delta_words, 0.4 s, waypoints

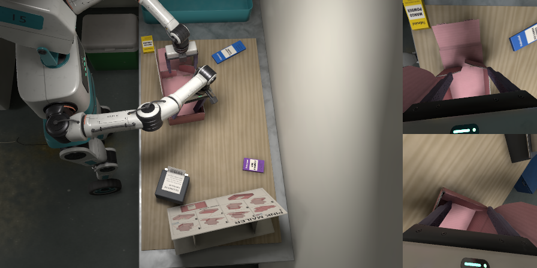R -12 1535 666, -33 92 -23, -80 -40 -45, 110. L -27 1520 884, 3 100 0, 98 -3 20, 107. Base. Camera 1616, 4 94 35, 100 -4 0

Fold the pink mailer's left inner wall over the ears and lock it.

R right 8 down 28 away 8 tipaway 2 cw 5 tipright 4 close 2 L left 8 down 17 near 1 tipleft 2 open 1 B500500501
